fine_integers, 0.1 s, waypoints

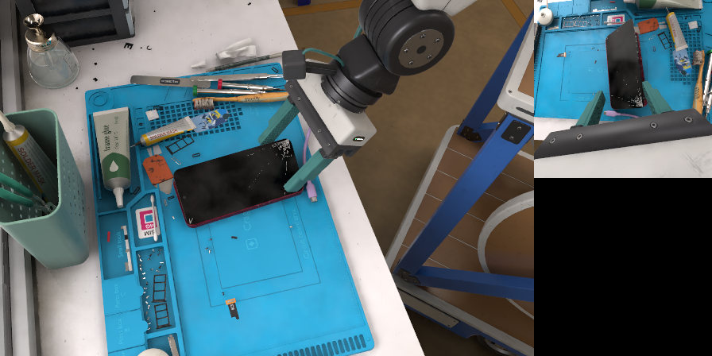R 560 495 53, 34 47 -82, 82 -57 1, 66. Camera 425 832 620, 21 -46 -86, -87 -49 5
56001,49476,5266,-24467,-12840,-7808,6626

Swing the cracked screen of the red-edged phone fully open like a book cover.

54687,50445,6552,-24472,-12793,-7814,6610
